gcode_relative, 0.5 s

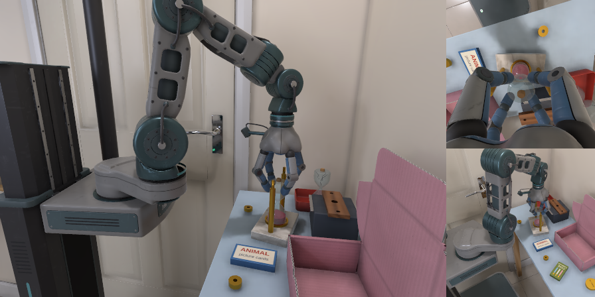R 480 18 136, 0 0 -100, 92 39 0, 43, tips 0 -30 157, 31 0 157, 0 32 157, -30 0 158. Base. Camera 388 -638 406, -8 96 -26, 100 8 0

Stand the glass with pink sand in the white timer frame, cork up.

G91 G1 X0.0 Y-0.1 Z5.3 A0.0 B0.0 C2.4 S53.4
M100 (thumb) 0.0 -14.9 3.8
M100 (index) 22.7 0.0 6.5
M100 (middle) 0.0 20.7 5.9
M100 (ring) -23.8 0.0 7.3
